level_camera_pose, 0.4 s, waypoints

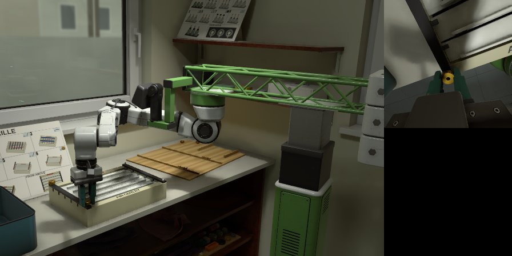R -340 582 1237, -1 100 0, 83 1 56, 24. Base. Camera 678, 1 25 97, 100 -3 0
R415646559499600500583501556024 B500500500

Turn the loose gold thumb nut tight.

R415646559499600500575501566039
